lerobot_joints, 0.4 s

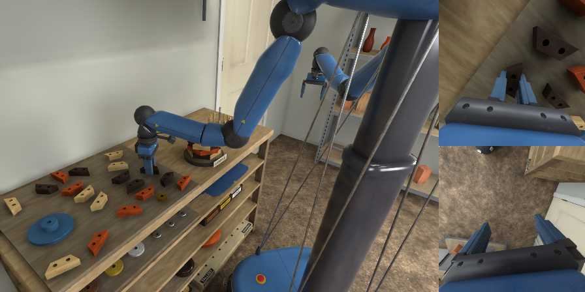R joints 5 37 75 0 -112 23, 636 -260 175, 0 0 -100, 46 89 0, 94. L joints 65 13 86 0 -100 9, 267 612 26, 0 0 -100, -96 28 0, 25. Torso joints 714. Base. Camera -589 555 613, 84 -21 -49, -21 -98 5
{"right_j1.pos": 4.6, "right_j2.pos": 37.4, "right_j3.pos": 74.9, "right_j4.pos": 0.0, "right_j5.pos": -112.2, "right_j6.pos": 22.9, "right_grip.pos": 100, "left_j1.pos": 64.7, "left_j2.pos": 13.2, "left_j3.pos": 86.3, "left_j4.pos": -0.1, "left_j5.pos": -99.6, "left_j6.pos": 8.9, "left_grip.pos": 27, "t1.pos": 713.9, "forward.pos": 0.0, "left.pos": 0.0, "turn_left.pos": 0.0}

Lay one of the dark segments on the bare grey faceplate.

{"right_j1.pos": 4.6, "right_j2.pos": 37.4, "right_j3.pos": 74.9, "right_j4.pos": 0.0, "right_j5.pos": -112.2, "right_j6.pos": 22.9, "right_grip.pos": 100, "left_j1.pos": 64.6, "left_j2.pos": 13.4, "left_j3.pos": 88.3, "left_j4.pos": -0.1, "left_j5.pos": -101.7, "left_j6.pos": 9.0, "left_grip.pos": 0, "t1.pos": 714.0, "forward.pos": 0.0, "left.pos": 0.1, "turn_left.pos": 0.0}
